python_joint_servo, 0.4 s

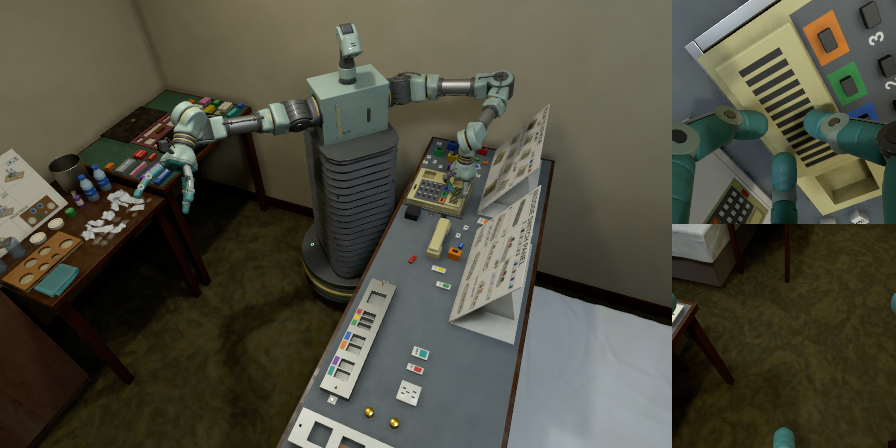R joints 150 82 -111 88 -142 90 -58, 489 -683 435, 76 -43 -49, -64 -63 -44, 142, tips 0 -82 147, 71 41 147, -71 41 147. L joints 106 56 -115 119 -114 90 -102, 425 286 61, -1 0 -100, -72 -70 0, 27, tips 0 23 144, 18 -10 144, -18 -10 144. Torso joints 292. Base. Camera 1443 -534 1182, -67 21 -71, 35 93 -6
right.servo_j([2.625, 1.440, -1.946, 1.541, -2.483, 1.578, -1.011])
right.gripper.move(0.142)
right.move_thumb(0.000, -0.082, 0.147)
right.move_index(0.071, 0.041, 0.147)
right.move_middle(-0.071, 0.041, 0.147)
left.servo_j([1.857, 0.978, -2.012, 2.069, -1.992, 1.575, -1.784])
left.gripper.move(0.027)
left.move_thumb(0.000, 0.023, 0.144)
left.move_index(0.018, -0.010, 0.144)
left.move_middle(-0.018, -0.010, 0.144)
torso.move(0.292)
base.move(0.000, 0.000, 0.000)

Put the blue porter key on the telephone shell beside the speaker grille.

right.servo_j([2.627, 1.443, -1.945, 1.543, -2.484, 1.579, -1.012])
left.servo_j([1.885, 0.981, -2.005, 2.075, -1.978, 1.601, -1.796])
left.gripper.move(0.044)
left.move_thumb(0.000, 0.030, 0.146)
left.move_index(0.026, -0.015, 0.146)
left.move_middle(-0.026, -0.015, 0.146)
